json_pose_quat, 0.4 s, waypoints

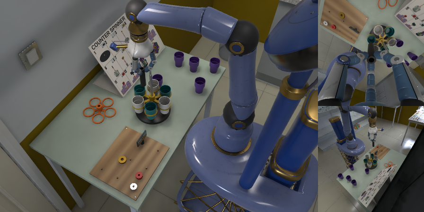R 440 45 350, 1 1 -100, 7 -100 -1, 15, tips 0 -15 146, 14 8 147, -13 8 146. Base. Camera -34 688 1156, 32 -52 -79, -86 -50 -2
{"arm": {"position": [0.440, 0.045, 0.350], "rotation": [0.005, -0.999, -0.036, -0.005], "gripper": 0.015, "thumb": [0.000, -0.015, 0.146], "index": [0.014, 0.008, 0.147], "middle": [-0.013, 0.008, 0.146]}, "base": [0.000, 0.000, 0.000]}

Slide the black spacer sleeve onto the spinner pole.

{"arm": {"position": [0.450, -0.026, 0.389], "rotation": [0.001, -0.999, -0.036, -0.003], "gripper": 0.001, "thumb": [0.000, -0.004, 0.140], "index": [-0.003, -0.001, 0.137], "middle": [0.002, 0.002, 0.137]}}
